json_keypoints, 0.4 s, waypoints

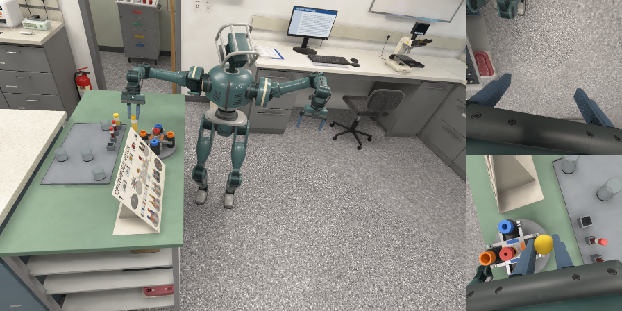R 416 -468 212, 43 6 -90, 16 -99 0, 28. L 335 473 285, 0 0 -100, 0 100 0, 110. Base. Camera 1545 81 1034, -76 1 -65, -10 99 13
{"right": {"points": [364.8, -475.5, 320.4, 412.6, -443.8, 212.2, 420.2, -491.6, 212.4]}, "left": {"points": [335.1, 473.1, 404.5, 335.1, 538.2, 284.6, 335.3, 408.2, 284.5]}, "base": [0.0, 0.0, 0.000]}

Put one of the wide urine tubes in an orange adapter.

{"right": {"points": [349.4, -440.5, 320.1, 400.0, -423.4, 212.1, 402.6, -443.2, 212.1]}, "left": {"points": [335.2, 473.1, 404.5, 335.2, 538.2, 284.5, 335.4, 408.2, 284.5]}, "base": [0.2, 0.1, 0.000]}
